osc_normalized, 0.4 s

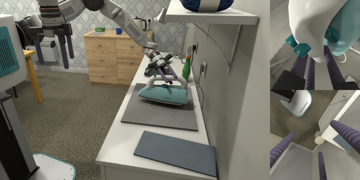R 432 57 347, 0 0 -100, 0 100 0, 116. L 788 432 166, 68 -54 -50, -8 62 -78, 44. Camera 941 -444 575, -33 82 -47, 93 38 0

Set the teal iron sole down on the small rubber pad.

[-0.001, -0.002, 0.000, 0.000, 0.000, 0.000, -1.00, -0.003, -0.038, 0.068, 0.000, 0.000, 0.000, 0.40]
